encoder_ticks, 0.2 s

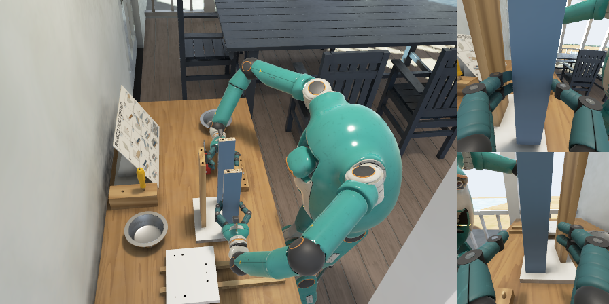R joints 80 69 -116 93 33 67 119, 403 -144 176, -2 100 2, 100 2 3, 80, tips 0 -49 146, 12 48 147, -12 47 147. L joints 87 64 -120 99 42 59 115, 408 82 189, 0 -100 0, -100 0 1, 53, tips 0 34 145, 12 -36 146, -12 -36 146. Torso joints 475. Base. Camera 576 954 1283, -12 -72 -68, -99 13 4
2962,2830,732,3103,2424,2813,3397,80,0,-49,146,12,48,147,-12,47,147,3043,2772,683,3172,2529,2719,3361,53,0,34,145,12,-36,146,-12,-36,146,475,0,0,2048

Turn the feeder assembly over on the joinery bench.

2959,2832,729,3111,2436,2793,3405,80,0,-49,146,12,48,147,-12,48,147,3043,2771,682,3171,2529,2718,3363,38,0,-6,128,12,-2,135,-12,-3,136,475,0,0,2048
